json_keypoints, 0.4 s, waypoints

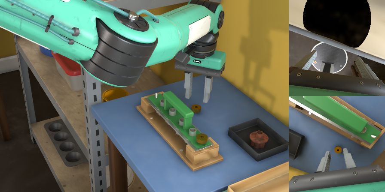R 658 -374 57, 0 0 -100, -47 88 0, 35. L 421 -51 157, 0 0 -100, 0 -100 0, 110. Base. Camera -30 -1025 666, 52 65 -55, 78 -62 0
{"right": {"points": [657.6, -373.8, 177.3, 670.7, -398.5, 57.4, 644.7, -349.6, 57.3]}, "left": {"points": [421.6, -51.0, 276.8, 421.4, -115.8, 156.7, 421.4, 14.2, 157.0]}, "base": [0.0, 0.0, 0.000]}

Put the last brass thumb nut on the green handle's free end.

{"right": {"points": [662.9, -369.2, 164.4, 683.8, -387.8, 44.5, 643.8, -349.4, 44.4]}, "left": {"points": [420.9, -51.5, 277.3, 420.8, -116.4, 157.2, 420.8, 13.6, 157.4]}, "base": [-0.1, 0.0, -0.001]}
